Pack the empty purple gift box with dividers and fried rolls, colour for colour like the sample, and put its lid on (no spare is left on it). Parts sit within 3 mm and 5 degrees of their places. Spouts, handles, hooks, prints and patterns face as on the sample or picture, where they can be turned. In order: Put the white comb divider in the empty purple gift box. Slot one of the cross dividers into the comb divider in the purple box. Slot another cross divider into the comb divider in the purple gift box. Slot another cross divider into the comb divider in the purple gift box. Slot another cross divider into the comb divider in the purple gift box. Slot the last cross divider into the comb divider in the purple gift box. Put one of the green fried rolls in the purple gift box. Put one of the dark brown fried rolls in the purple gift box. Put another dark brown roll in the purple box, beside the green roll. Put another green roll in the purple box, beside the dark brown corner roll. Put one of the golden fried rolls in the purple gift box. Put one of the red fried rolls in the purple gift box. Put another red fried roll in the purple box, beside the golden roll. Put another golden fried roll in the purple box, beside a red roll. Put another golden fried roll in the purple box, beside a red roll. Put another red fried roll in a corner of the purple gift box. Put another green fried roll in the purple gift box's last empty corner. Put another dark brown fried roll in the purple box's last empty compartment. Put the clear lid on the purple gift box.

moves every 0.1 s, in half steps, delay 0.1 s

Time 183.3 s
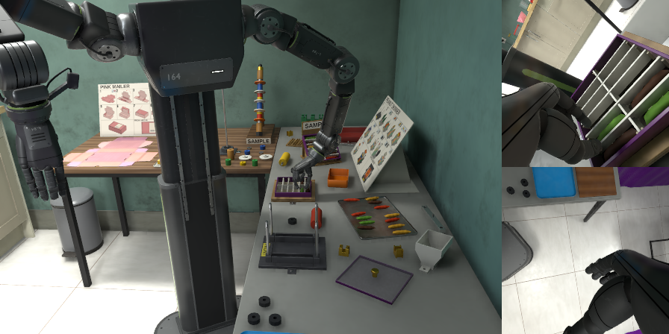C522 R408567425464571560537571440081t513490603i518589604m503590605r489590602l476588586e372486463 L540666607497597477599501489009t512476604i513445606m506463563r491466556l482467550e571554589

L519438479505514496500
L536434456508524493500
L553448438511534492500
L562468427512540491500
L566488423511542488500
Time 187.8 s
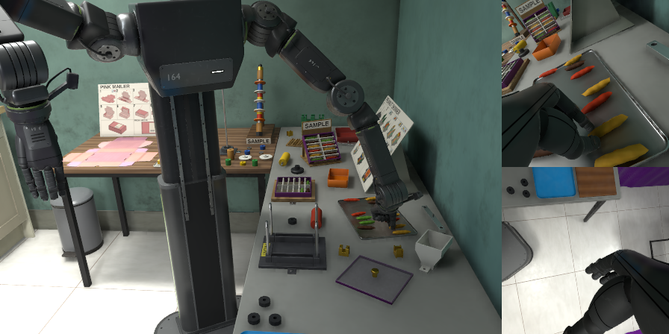C522 R408568425464571560537571439081t513490603i518589604m503590605r489590602l476588586e371486463 L603674541526597505517500401002t513473605i514453606m506463562r491466555l482467550e563570539

Lt500496499i500502499m500500497r500500498
Lr500500498l500500499
hold
hold
L499478502
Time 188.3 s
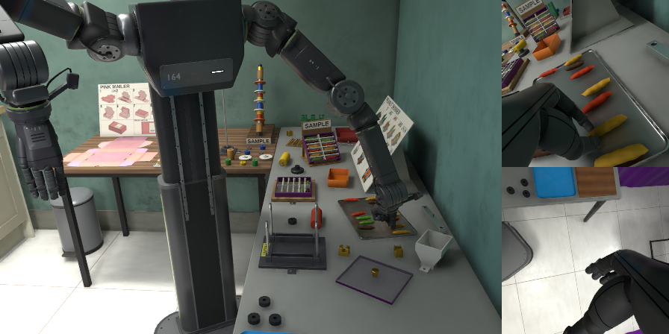C522 R408568425464571561537571440081t513490603i518589604m503590605r489590602l476588586e371486463 L603674541526597505517500401002t512472604i513452605m506463559r491466552l482467548e563570539

L498456503500498500500
L491424511499494502500
L481406526497490505500e581388548
L462410552493480508500e571390570
L443430573490470510500e552410584
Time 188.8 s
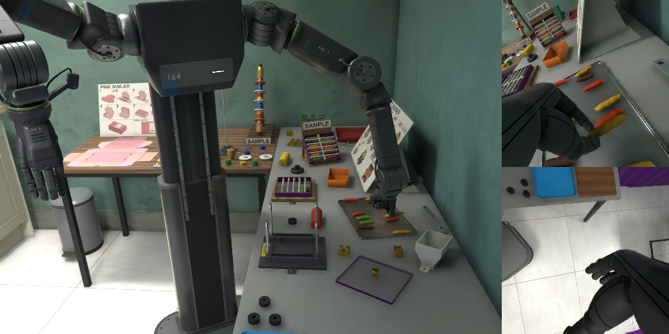C522 R408567425464571561537571440081t513490603i518589604m503590605r489590602l476588586e371486463 L601661543525597504521499402002t512472604i513452605m506463559r491466552l482467547e575556544

L430458589489462512500
L427478594488460514500
L425490598487460515500
L425496598485460515500
L425498598485458515500
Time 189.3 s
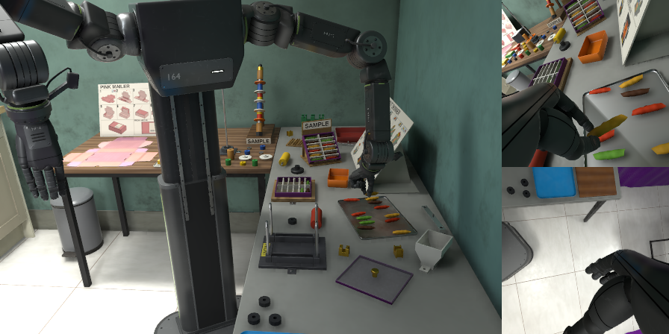C522 R408567425464571561537571440081t513490603i518589604m503590605r489590602l476588586e371486463 L585654564514599500550493413002t512472604i513452605m506463559r491466552l482467547e583540566

L425498598486458513500
L425498598488458514500
L425498598488460514500
L425500598485460515500
L425500598485460515500
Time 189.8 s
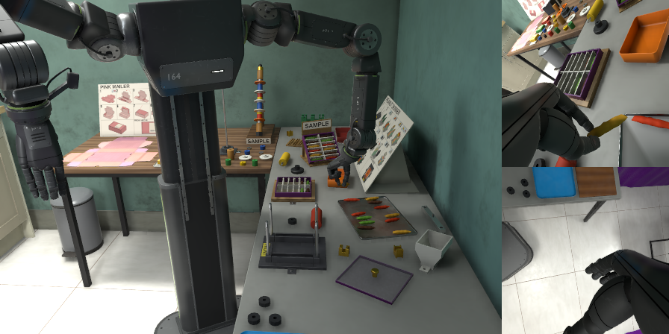C522 R408567425464571561537571439081t513490603i518589604m503590605r489590602l476588586e372486463 L570654583506600494572491431002t512472604i513452605m506463559r491466552l482467547e582536576

L426498599486460513500t501496499m500500499l500499499
L426498599486460513500
L428498600488460514500
L427500597486460513500
L429500593487460511500
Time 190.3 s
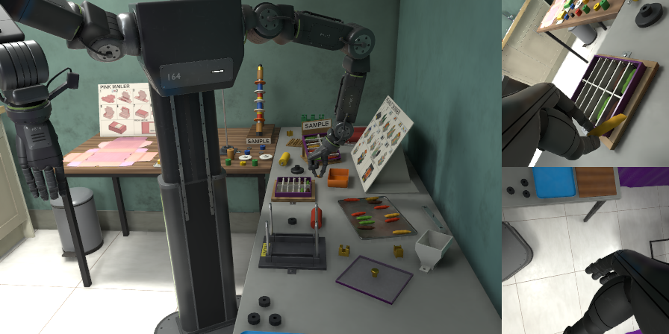C522 R408567425464571561537571439081t513490603i518589604m503590605r489590602l476588586e372486463 L553654604499599484590495458002t513472604i513452605m506463558r491466552l482466547e580536584

L431504590485462510500
L438508582488466509500
L446516571489472508500
L460526551493480505500
L472534533495488504500
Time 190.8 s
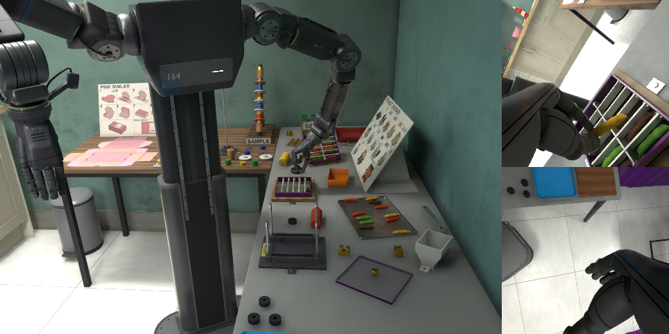C522 R408567425464571561537571439081t513490603i518589604m503590605r489590602l476588586e372486463 L540656622496597475599499483002t513472604i513452605m506463558r491466552l482466547e572546593

L487526515499494502500
hold
hold
hold
L499510502505500498500
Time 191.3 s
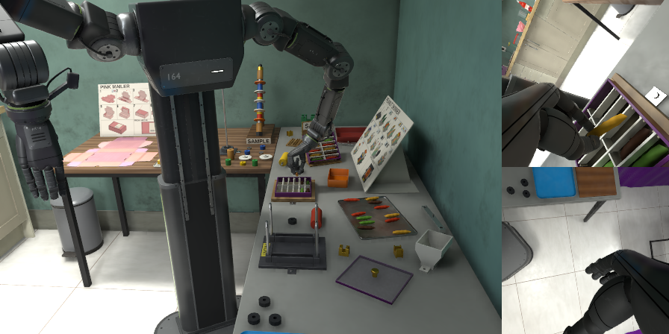C522 R408567425464571560537571439081t513490603i518589604m503590605r489590602l476588586e372486463 L537660625496596473599500487002t513472604i513452605m506463558r491466552l482466547e567553596

L496518503508500498500
L496526503508500498500
L497528501505502498500
L499530502
L500528500
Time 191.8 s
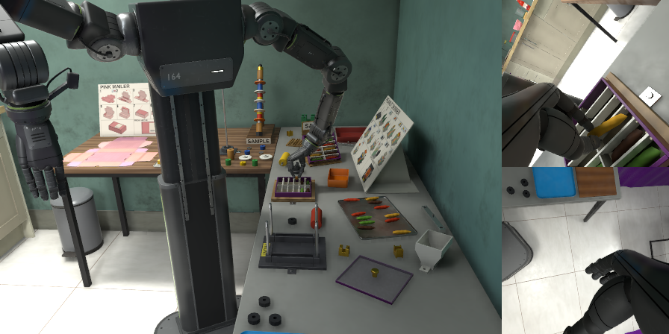C522 R408567425464571560537571439081t513490603i518589604m503590605r489590602l476588586e372486463 L537665625497597478599500486002t513472604i513452605m506463558r491466552l482466547e565557595

L499518502
hold
hold
hold
hold
Lt500499500i500501500
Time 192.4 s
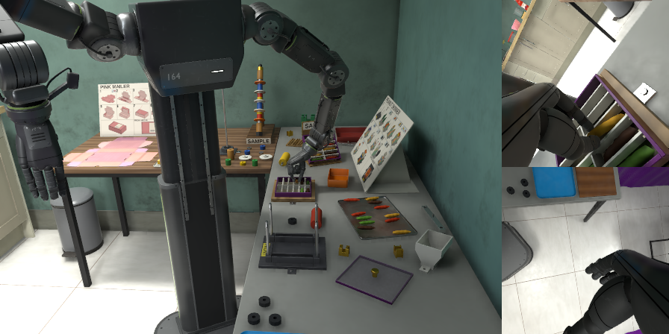C522 R408567425464571560537571439081t513490603i518589604m503590605r489590602l476588586e372486463 L537668625497598478599500486002t513472604i513452605m506463558r491466552l482466547e564559595

Lt500501500i500499500
Lt500502500i500499500
Lt500502500i500498500
Lt500503500i499497500
Lt500503500i499495500m500500501r500500501l500500501
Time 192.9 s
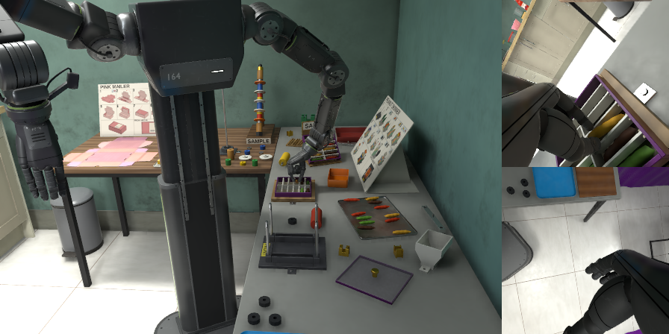C522 R408567425464571560537571439081t513490603i518589604m503590605r489590602l476588586e372486463 L537668625497598478599500486005t512474605i513451605m506463558r491466552l482466547e564559595

Lt500501500m500500502r500500502
Li500497500m500501503l500500501
Lr500500502l500500501
Lm500500502
Ll500500501
Lr500500501
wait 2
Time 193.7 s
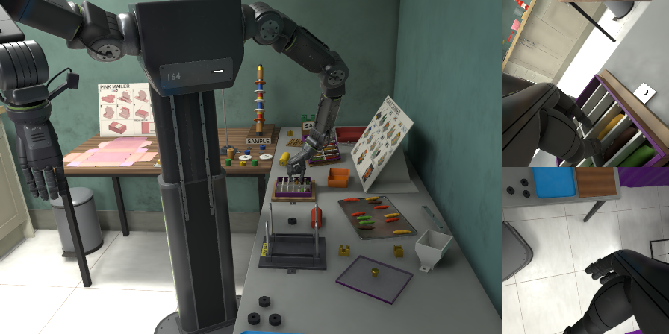C522 R408567425464571560537571439081t513490603i518589604m503590605r489590602l476588586e372486463 L537668625497598478599500486008t512476605i513446605m506463562r491466555l481466549e564559595

L499480502e516482493
L504458497501502498500
L520438484505512496500
L537432466508524493500
L553446450509534491500
L562466443510538490500
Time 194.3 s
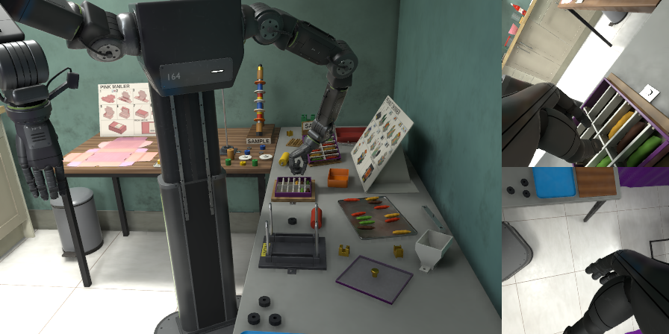C522 R408567426464571560537571439081t513490603i518589604m503590605r489590602l476588586e372486463 L540659623498598481598498480008t512476605i513446605m506463562r491466555l481466549e572549592

L566484439510540490500
L566494439511540488500
L566498439511542488500
L566500439511542488500e517482466
L568502440511542488500e512484475
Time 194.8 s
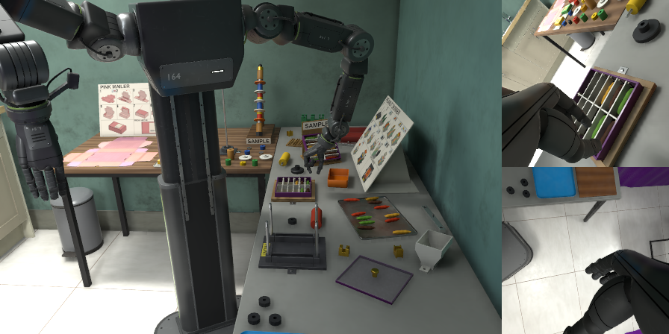C522 R408567425464571560537571439081t513490603i518589604m503590605r489590602l476588586e372486463 L554654610501599489587494451008t512476605i513446605m506463562r491466555l481466549e580538583

L568502440512542486500e508492482
L568502440512542486500e505496487
L568500440513542485500
L570500441513542485500
L568500440513542485500
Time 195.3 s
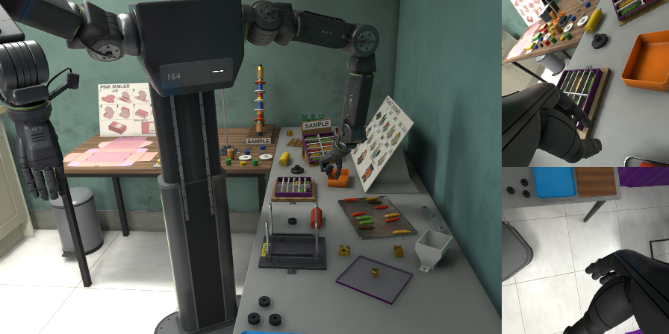C522 R408567425464571560537571439081t513490603i518589604m503590605r489590602l476588586e372486463 L569654596508600497566492426008t512476605i513446605m506463562r491466555l481466549e581535579

L568500440512542486500
L566502440512542486500
L566508440512542486500
L565516442512542486500
L561536445513540489500
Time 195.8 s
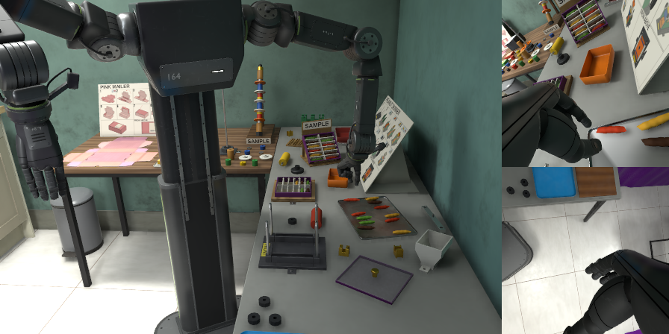C522 R408567425464571560537571439081t513490603i518589604m503590605r489590602l476588586e372486463 L586655581519598502536495407008t512476605i513446605m506463562r491466555l481466549e582540570

L555556451510536490500
L537566466508526493500
L518562480
L503542495
hold
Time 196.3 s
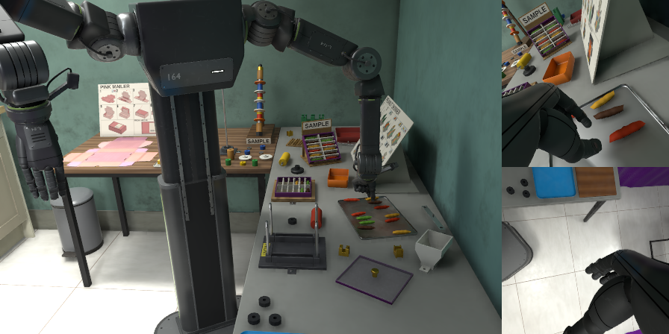C522 R408568425464571560537571439081t513490603i518589604m503590605r489590602l476588586e372486463 L596665573525597504516500401008t512476605i513446605m506463562r491466555l481466549e579552560

hold
hold
hold
L510504503498504499500
L522508506498508499500
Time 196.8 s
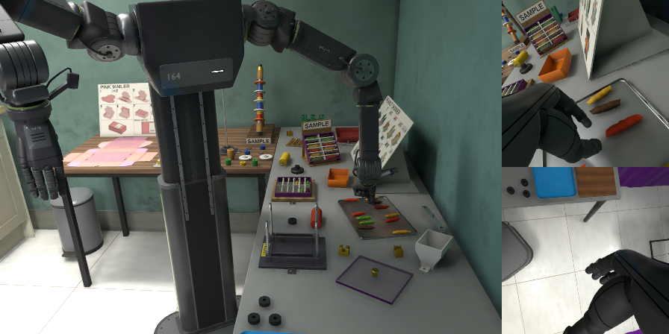C522 R408567425464571560537571439081t513490603i518589604m503590605r489590602l476588586e372486463 L595668573525597504516500401008t512476605i513446605m506463562r491466555l481466549e577555559

L527516508501510498500
L527520508501508498500
L518524505500506500500
L507524504
L499518502
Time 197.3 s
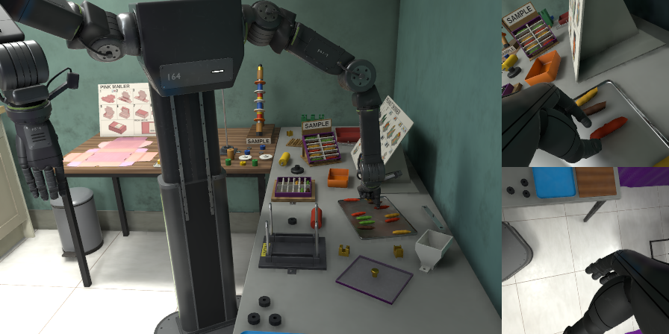C522 R408567425464571560537571439081t513490603i518589604m503590605r489590602l476588586e372486463 L601672574526597503510500401008t512476605i513446605m506463562r491466555l481466549e575559558

hold
hold
Lt500497500i500503500l501501501
Lt500494500i500505500
Li500505500
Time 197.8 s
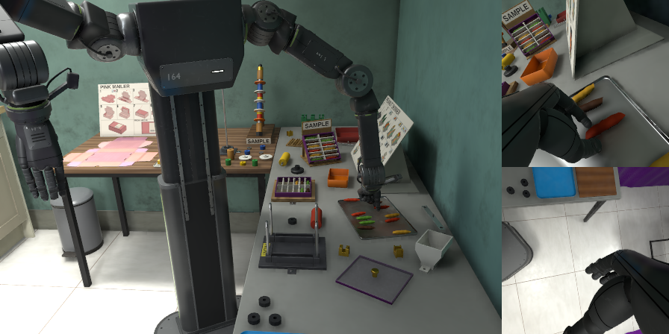C522 R408567425464571560537571439081t513490603i518589604m503590605r489590602l476588586e372486463 L601674574526597502510500400008t512475605i513446606m506463562r491466555l481466549e573561557

Lt500495500i500506500
Lt500499500i500503500
Lt501496498i501504498m500500499r500500499l500500499
Lm500500498r500500498l500500498
Lt501493498i501505498m500500497r500500497
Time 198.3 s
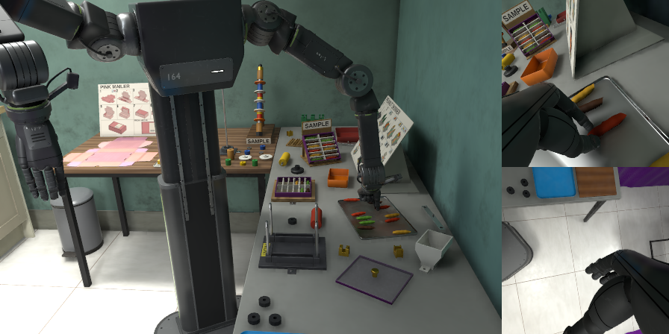C522 R408567425464571560537571439081t513490603i518589604m503590605r489590602l476588586e372486463 L601674574526597502510500400001t513471605i513451606m506463562r492466555l482467550e573561557

Lt500494499
hold
hold
hold
L499480502
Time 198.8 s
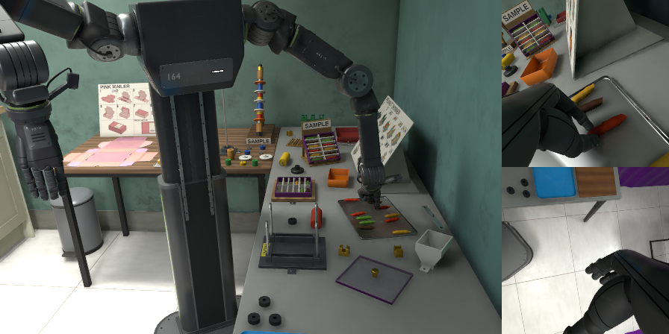C522 R408567425464571560537571439081t513490603i518589604m503590605r489590602l476588586e372486463 L601674574526597502510500400000t512470605i513451605m506463559r492466553l482467548e573561557

L499458502500498500500
L490426506497494501500e543422526
L477408512495486504500
L457414524493476508500
L443432532490466510500
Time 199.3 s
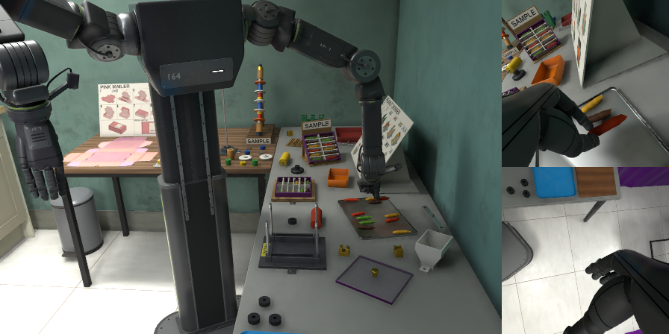C522 R408567425464571561537571440081t513490603i518589604m503590605r489590602l476588586e372486463 L599663574525597502513499401000t512470605i513451605m506463559r492466553l482467548e580550562

L434458536489462512500
L431476537488460514500
L429490536488460514500
L428496538488460514500
L428498538488460514500
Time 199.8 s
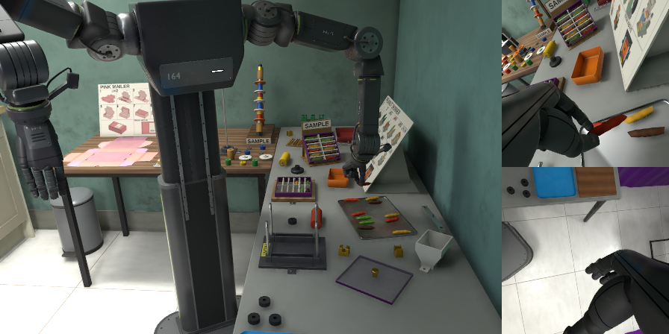C522 R408567425464571561537571440081t513490603i518589604m503590605r489590602l476588586e372486463 L584654582516599499542493410000t512470605i513451605m506463559r492466553l482467548e582537574

L430498539488458514500
L430498539486458513500
L430500539486460513500
L430500539488460514500
L430500539488460514500
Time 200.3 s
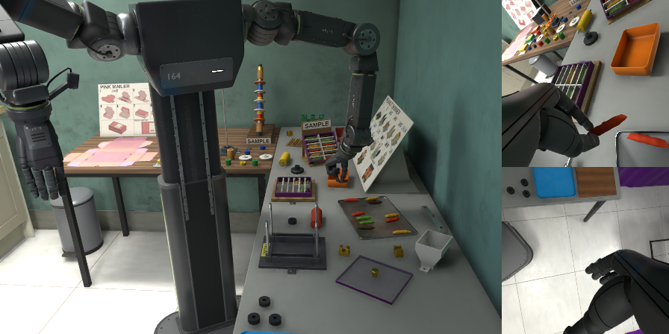C522 R408567425464571560537571439081t513490603i518589604m503590605r489590602l476588586e372486463 L570654590508599494566490426000t512470605i513451605m506463559r492466553l482467548e582535579

L430498539488460514500
L430498539488460514500t502495499m500500499r500499499l500499499
L430498539488460514500
L430500539488460514500
L430502539487460511500
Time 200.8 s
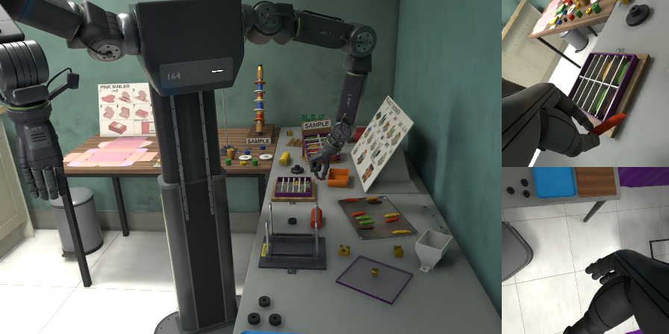C522 R408567425464571561537571439081t513490603i518589604m503590605r489590602l476588586e372486463 L554654598501599486586493450000t513470605i514451605m506463558r492465552l482466547e580536583

L431504537487460511500
L431510537487460511500
L437516535487462511500
L450528527489472508500
L467532518493482505500
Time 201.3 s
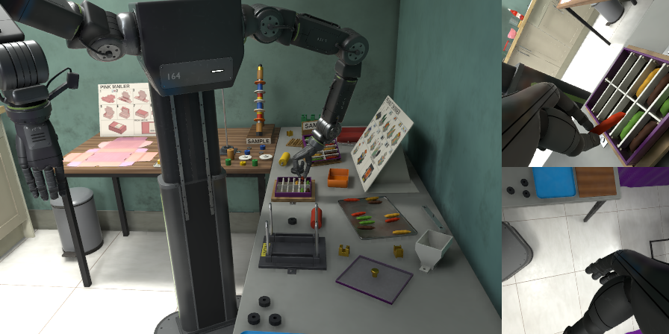C522 R408567425464571561537571439081t513490603i518589604m503590605r489590602l476588586e372486463 L539656606497597477598498478000t514470605i514451605m506463558r492465552l482466547e576542589

L482526508496490503500
hold
hold
Lt500494498
L499500502
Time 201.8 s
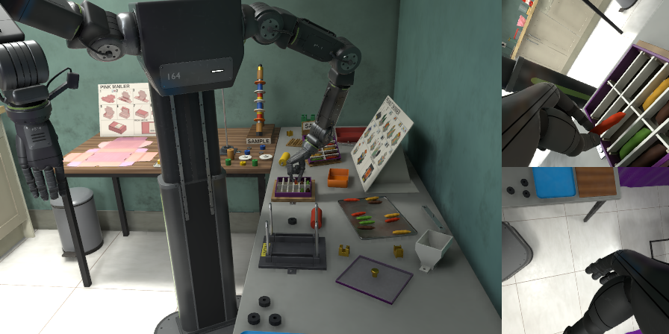C522 R408567425464571560537571439081t513490603i518589604m503590605r489590602l476588586e372486463 L535660608497596473599499487000t514470605i514451605m506463558r492465552l482466547e572548592

hold
L496506503504504497500
L496512503507508495500
L497522501507510495500
L497526501
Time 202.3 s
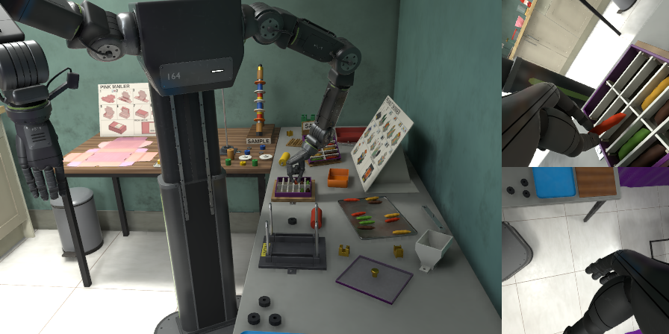C522 R408567425464571560537571439081t513490603i518589604m503590605r489590602l476588586e372486463 L535661608498597475599499485000t513469605i513451605m506463558r492465552l482466547e572548592

L498530499503504499500
L497528501
L499520502
L499510502
hold
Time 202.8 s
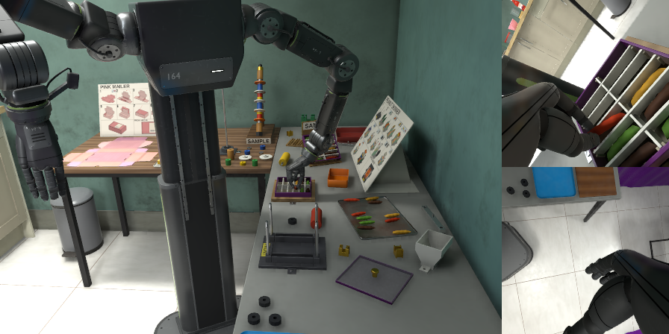C522 R408567425464571560537571439081t513490603i518589604m503590605r489590602l476588586e372486463 L535667608498597478598498482000t513469605i513451605m506463558r492465552l482466547e570554590

hold
Lt500496499i500504499
Lt500499500i500501500
Lt500501500i500499500
Lt500501500i500499500
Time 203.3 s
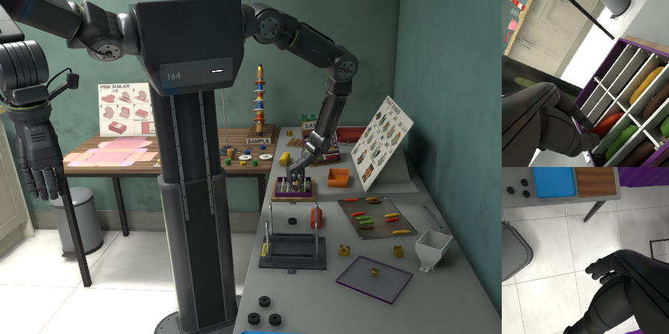C522 R408567425464571561537571440081t513490603i518589604m503590605r489590602l476588586e372486463 L535667608498598478598498482001t513470605i513451606m506463558r492465552l482466547e570554590

Lt500502500i500498500
Lt500502500i500498500
Lt500505500i499496500m500500501r500500501
Lm500500502r500500502l500500501
Li500498500m500501503
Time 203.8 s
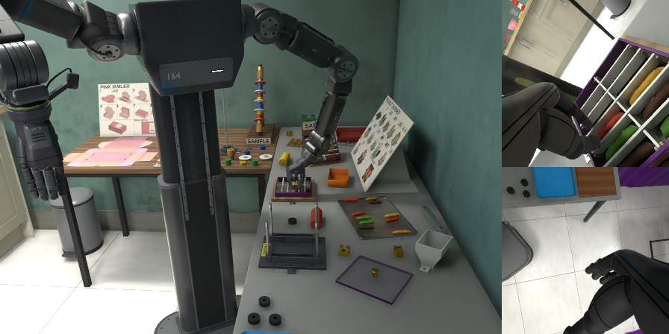C522 R408567425464571560537571439081t513490603i518589604m503590605r489590602l476588586e372486463 L535667608498598478598498482005t513473605i513448606m506463558r492465552l482466547e570554590

Lm500500502r500500502l500500501
Lm499500502l500500501
hold
Lr500501501
hold
Ll501500501
Ll501501502
Ll500501501
hold
L499496502
L499478502l501500500
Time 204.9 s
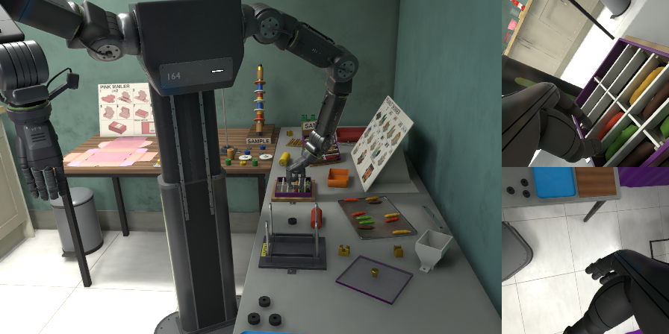C522 R408567425464571560537571439081t513490603i518589604m503590605r489590602l476588586e372486463 L535667608498598478598498482009t513476605i513446606m505464562r492466555l482467550e570554590

L504456497501502498500
L522438480505512496500
L546432459508524493500
L564448439512534491500
L574468429513538489500
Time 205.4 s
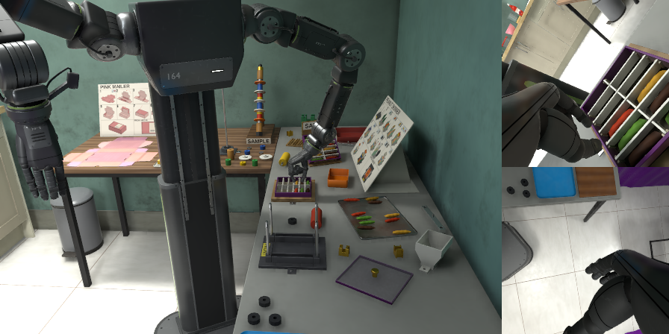C522 R408567426464571560537571439081t513490603i518589604m503590605r489590602l476588586e372486463 L538658605499598481597496475009t513476605i513446606m505464562r492466555l482467550e576544588

L580488423513540489500
L583496425514540487500e518478464
L585500426514542487500e511490472
L585500426515542485500
L585502426516542484500
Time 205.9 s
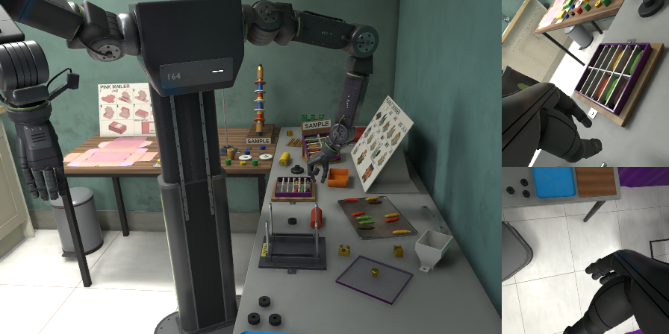C522 R408568425464571560537571440081t513490603i518589604m503590605r489590602l476588586e372486463 L555654589502600490585493447009t513476605i513446606m505464562r492466555l482467550e581536579

L583502425516542484500
L583500425515544485500
L582500424514544487500
L580500423514542487500
L579502425515542485500
